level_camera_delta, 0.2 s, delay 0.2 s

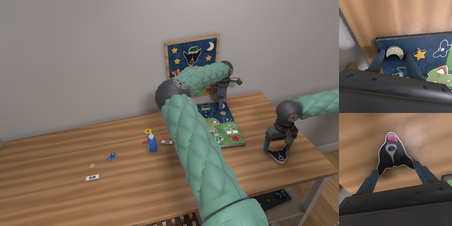R 419 813 725, 0 100 0, -99 0 -11, 89. L 228 798 1047, 0 100 0, -22 0 -98, 51. Base. Camera 835, -4 63 78, 100 7 0

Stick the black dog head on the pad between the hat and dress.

R451463552500500500495 L420479469500510500500 B500500500
